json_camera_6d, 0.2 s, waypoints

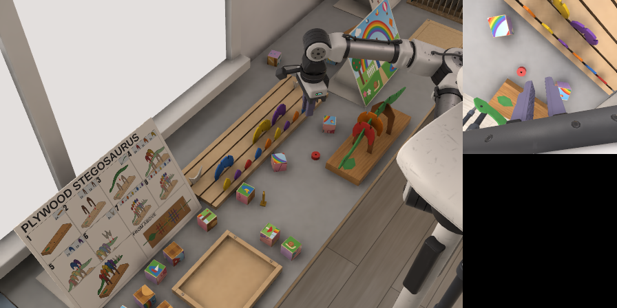R 216 -128 1543, 1 66 75, -25 -73 64, 18. Base. Camera 1232, -1 -66 -75
{"arm": {"position": [0.216, -0.128, 1.543], "rotation": [-0.969, 0.190, -0.158, -0.247, -0.728, 0.639], "gripper": 0.018}, "base": [0.000, 0.000, 0.000]}

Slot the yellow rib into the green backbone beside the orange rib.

{"arm": {"position": [0.162, -0.122, 1.564], "rotation": [-0.863, 0.383, -0.328, -0.505, -0.647, 0.572], "gripper": 0.018}, "base": [0.000, 0.000, 0.000]}
